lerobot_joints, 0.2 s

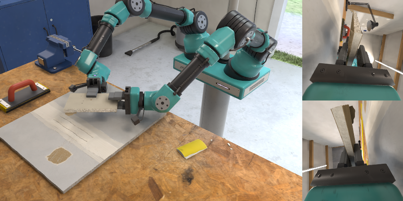R joints -1 61 65 109 44 -53, 865 -22 83, 70 71 1, 1 0 -100, 12. L joints 1 55 76 112 47 -59, 823 53 87, 70 -71 1, -1 0 100, 28. Camera 1360 819 736, -57 -59 -58, -72 70 0
{"right_j1.pos": -1.4, "right_j2.pos": 60.7, "right_j3.pos": 65.0, "right_j4.pos": 109.3, "right_j5.pos": 44.0, "right_j6.pos": -52.6, "right_grip.pos": 13, "left_j1.pos": 1.1, "left_j2.pos": 55.3, "left_j3.pos": 75.9, "left_j4.pos": 112.2, "left_j5.pos": 47.4, "left_j6.pos": -59.1, "left_grip.pos": 29}

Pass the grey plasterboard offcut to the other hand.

{"right_j1.pos": -1.5, "right_j2.pos": 60.7, "right_j3.pos": 65.0, "right_j4.pos": 109.4, "right_j5.pos": 44.1, "right_j6.pos": -52.7, "right_grip.pos": 10, "left_j1.pos": 1.2, "left_j2.pos": 55.2, "left_j3.pos": 76.2, "left_j4.pos": 112.2, "left_j5.pos": 47.6, "left_j6.pos": -59.3, "left_grip.pos": 63}
